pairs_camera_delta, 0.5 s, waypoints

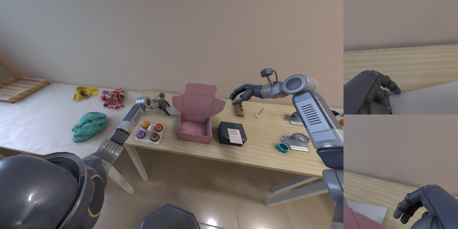R 321 -75 595, -56 52 65, 18 -69 70, 26, tips 15 26 124, 23 67 125, 6 67 125, -10 40 66, -21 39 59. L -22 -34 837, 59 58 56, -2 71 -71, 52, tips 15 -1 125, 15 -93 125, 7 -44 68, -10 -42 60, -22 -41 54. Base. Camera 579, 0 -71 -70

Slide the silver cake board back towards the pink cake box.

R: position x=+1 y=+0 z=+0 grip=+1 thumb thumb_x=+0 thumb_y=+0 thumb_z=+0 index index_x=+0 index_y=+0 index_z=+0 middle middle_x=+0 middle_y=-1 middle_z=+0 ring ring_x=+0 ring_y=+0 ring_z=+0 little little_x=+1 little_y=+0 little_z=+1 | L: position x=-4 y=-12 z=-15 rotation rx=-0.2 ry=-0.3 rz=+0.6 grip=+11 thumb thumb_x=+0 thumb_y=+8 thumb_z=+0 index index_x=+0 index_y=-8 index_z=+0 middle middle_x=+0 middle_y=+0 middle_z=+3 ring ring_x=+0 ring_y=+1 ring_z=+2 little little_x=+0 little_y=+1 little_z=+2 | base forward=+0 left=+0 turn_left=+0.0
